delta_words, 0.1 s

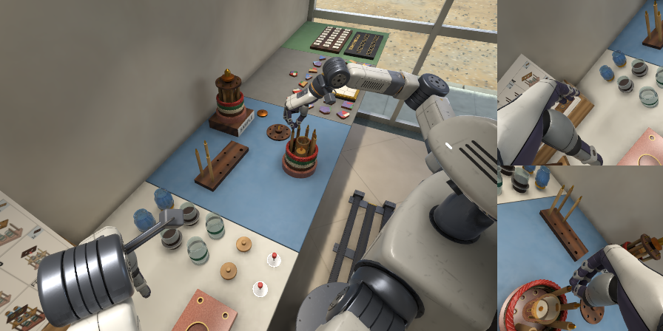R 147 593 734, 0 100 0, -99 0 14, 0, tips 15 43 124, 24 51 125, 6 52 125, -10 43 57, -22 41 52. L -230 462 181, 0 100 0, 68 0 -73, 96, tips 15 12 123, 21 -106 124, 4 -106 125, -13 -107 122, -28 -104 102. Base. Camera 792, -2 74 67, 100 3 0

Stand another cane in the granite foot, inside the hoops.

R left 5 up 3 near 1 tipaway 0t501505499i500498500m500498499r500500500l500500500 L right 0 B500500500
